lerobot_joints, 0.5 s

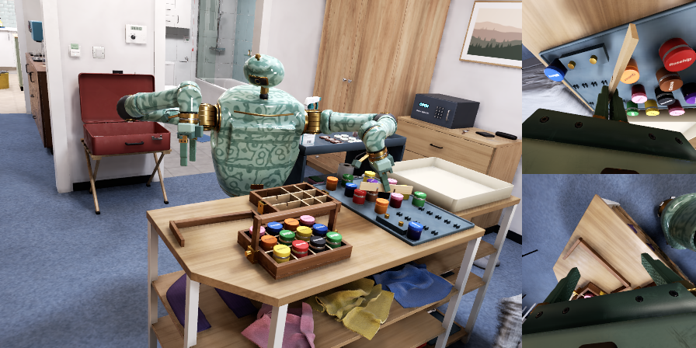R joints 126 70 -87 117 142 -123 19, 471 -330 184, 20 1 -98, -93 31 -19, 110. L joints 120 49 -99 95 127 -133 -11, 571 361 125, 9 42 -90, -98 20 0, 4. Torso joints 208. Base. Camera 1723 -439 617, -90 26 -35, 24 97 10
{"right_j1.pos": 125.6, "right_j2.pos": 69.9, "right_j3.pos": -86.7, "right_j4.pos": 117.4, "right_j5.pos": 141.8, "right_j6.pos": -123.0, "right_j7.pos": 19.0, "right_grip.pos": 100, "left_j1.pos": 119.8, "left_j2.pos": 48.8, "left_j3.pos": -99.5, "left_j4.pos": 94.7, "left_j5.pos": 127.1, "left_j6.pos": -132.6, "left_j7.pos": -10.9, "left_grip.pos": 4, "t1.pos": 207.8, "forward.pos": 0.0, "left.pos": 0.0, "turn_left.pos": 0.0}

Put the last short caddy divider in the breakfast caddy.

{"right_j1.pos": 125.6, "right_j2.pos": 69.9, "right_j3.pos": -86.6, "right_j4.pos": 117.4, "right_j5.pos": 141.7, "right_j6.pos": -122.9, "right_j7.pos": 19.0, "right_grip.pos": 100, "left_j1.pos": 120.0, "left_j2.pos": 38.0, "left_j3.pos": -96.4, "left_j4.pos": 109.9, "left_j5.pos": 128.7, "left_j6.pos": -128.6, "left_j7.pos": -11.0, "left_grip.pos": 0, "t1.pos": 207.8, "forward.pos": 0.0, "left.pos": 0.0, "turn_left.pos": 0.0}
